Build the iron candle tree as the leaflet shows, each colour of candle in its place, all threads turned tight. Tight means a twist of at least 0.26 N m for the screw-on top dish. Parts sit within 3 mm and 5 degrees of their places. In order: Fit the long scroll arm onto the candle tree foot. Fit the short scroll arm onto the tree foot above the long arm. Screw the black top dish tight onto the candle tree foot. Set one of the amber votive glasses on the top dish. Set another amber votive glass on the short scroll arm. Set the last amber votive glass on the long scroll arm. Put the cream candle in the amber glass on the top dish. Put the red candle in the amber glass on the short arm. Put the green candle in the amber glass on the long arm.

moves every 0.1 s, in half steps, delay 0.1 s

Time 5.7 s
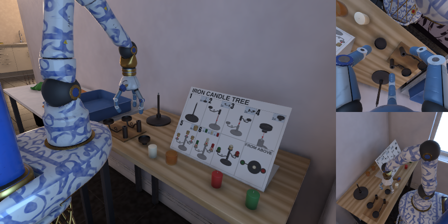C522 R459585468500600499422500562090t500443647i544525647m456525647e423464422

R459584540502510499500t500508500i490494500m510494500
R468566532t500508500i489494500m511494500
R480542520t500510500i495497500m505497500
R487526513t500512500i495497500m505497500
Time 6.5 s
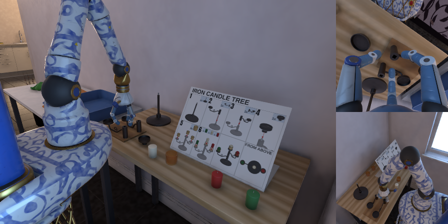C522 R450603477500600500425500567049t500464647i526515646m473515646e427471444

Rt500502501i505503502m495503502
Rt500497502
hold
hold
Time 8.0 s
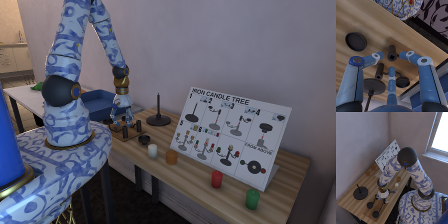C522 R449607479500600500425500567039t500472647i524514647m476514647e428473448

R500530500t500505500i495497500m505497500
R500526500t500505500i495497500m505497500
R500518500t500505500i495497500m505497500
R500510500t500505500i495497499m506497499
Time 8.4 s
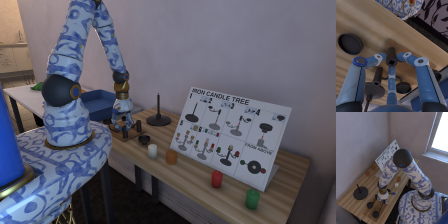C522 R449612479500600500425500567027t500478647i518511647m482511647e430476452

Rt500500499m506497500
Rt500506497i491495496m508495496
Rt500518491i478487486m521487486
Rt500527485i467481475m531482475
Rt500522489i473484481m526485481
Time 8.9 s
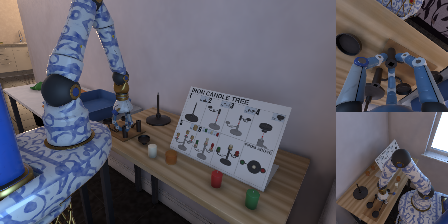C522 R449613479500600500425500567019t500481646i515509647m486508647e431477453

hold
hold
R501490497508500509500
R501476497514500517500
R503466498511500514500t500522488i472483479m527484479
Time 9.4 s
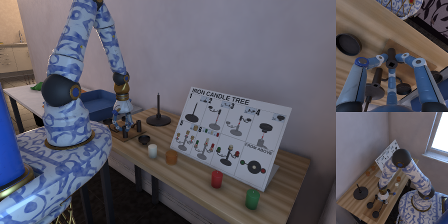C522 R448613479498600502425497567019t500482646i515509647m486508647e433476451

R502460503t500524487i468481475m530481476
R504448509t500526485i465479471m533480472
R514438517t500527484i464479469m534479470
R529432538501506502500
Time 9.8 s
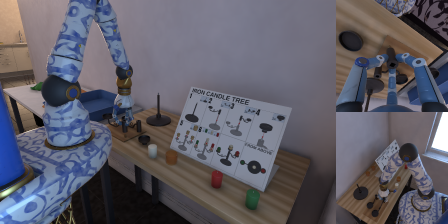C522 R449604480493600506426490566018t500482645i515509647m486509647e433471442

R543428560501510502500
R554428577501512502500e494502506
R562430586501514502500
R564436592500514500500
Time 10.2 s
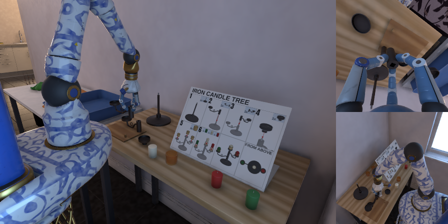C522 R458589491493600507430490571018t500483645i515509647m486509647e431470439

R568440594500514500500
R568444594503514501500
R570444593503514501500
R567446590503512501500
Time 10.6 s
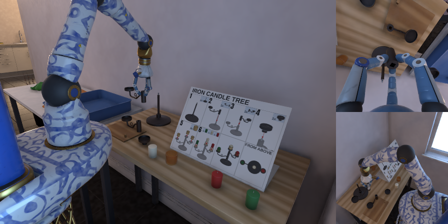C522 R472575510493600506438491578018t500483645i515509647m486509647e435475448

R562450586504510500500
R550460570504508500500
R535472551
R523482533
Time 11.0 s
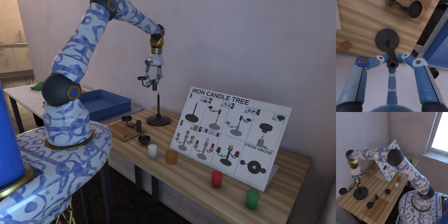C522 R485565528494600507444491582018t500483645i515510647m486509647e442485459

R514490517
R507494507
R502496503
hold
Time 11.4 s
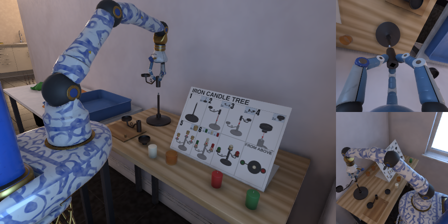C522 R489563532494600507444491583018t500483645i515509647m486509647e445489463

hold
Rt500526485i464478468m534479469
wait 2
R499514498504500502500
R499530498506500501500
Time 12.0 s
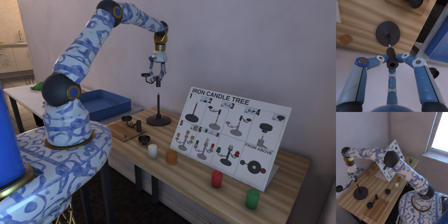C522 R489562533494600508444490582018t500483645i515509647m486509647e445489463

R499540498507500500500
R497540499
R497540499
R500540500503498501500
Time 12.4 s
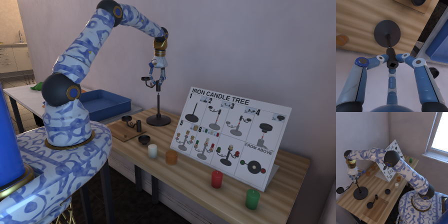C522 R489570533494599511444488582018t500483645i515509647m486509647e445489462

R500532500
R499520498
R499508498
hold
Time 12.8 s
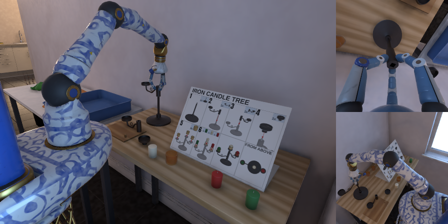C522 R489577533494599511443487581018t500483645i515509647m486509647e446490463

R500500500
hold
R500502500
R499518498t501525486
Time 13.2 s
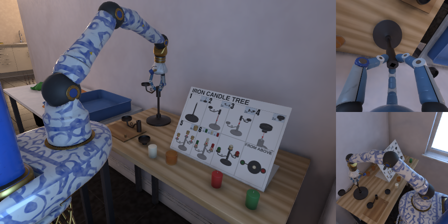C522 R489577533494599511443487581018t500483645i515509647m486509647e446490464

R497536499
R498554501
R498566501
R498570501e505522518
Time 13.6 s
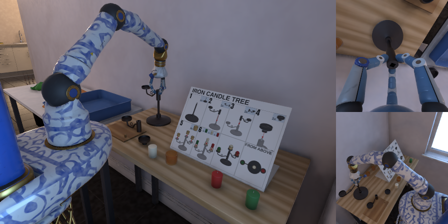C522 R489584533494599511443487581018t500483645i515509647m486509647e447492465

R497568499
R497560499
R498554501
R498540501
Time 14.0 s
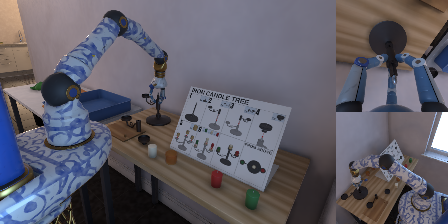C522 R489598533494599511443487581018t500483645i515509647m486509647e449498469

R498524501
R497512499
R500506500
R500504500
